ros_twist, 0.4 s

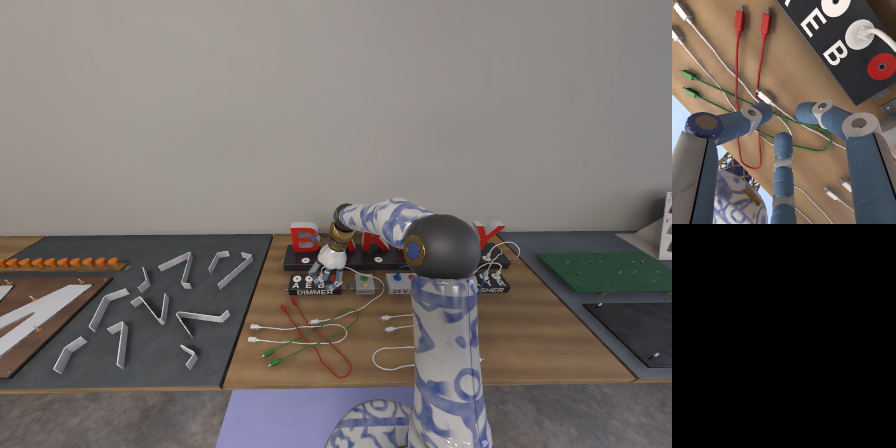R 518 179 138, -8 28 -96, 28 -91 -29, 25, tips 0 -20 147, 18 10 146, -18 10 146. Base. Camera 28 150 715, 82 -2 -58, -2 -100 0

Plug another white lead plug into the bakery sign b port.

twist: {linear: {x: -0.104, y: -0.076, z: -0.076}, angular: {x: 1.11, y: 0.25, z: -0.26}}
gripper: {position: 0.025}
thumb: {thumb_x: 0.000, thumb_y: 0.000, thumb_z: 0.000}
index: {index_x: 0.000, index_y: 0.000, index_z: 0.000}
middle: {middle_x: 0.000, middle_y: 0.000, middle_z: 0.000}
cmd_vel: {linear: {x: 0.000, y: 0.000}, angular: {z: 0.000}}
